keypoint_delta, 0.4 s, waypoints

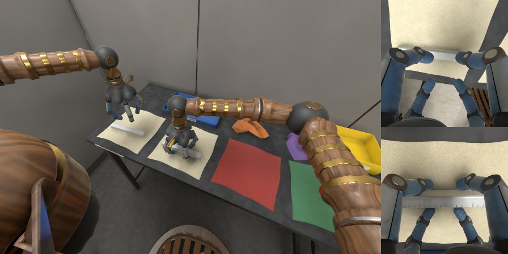R -45 637 417, 0 100 0, -36 0 93, 65, tips 0 -42 179, 43 0 178, -1 42 178, -43 0 179. L -317 521 553, -2 100 -1, 85 2 53, 64, tips 0 42 179, 42 1 178, 0 -42 179, -42 -1 179. Base. Head 18 48. Camera 659, 0 75 66, 100 0 0

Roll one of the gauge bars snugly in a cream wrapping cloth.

R500496499501499497498499505t500500500i500500499m500500500r500500500 L500500500504500502496500498t500500499i500500500m500500500r500500500 E499500
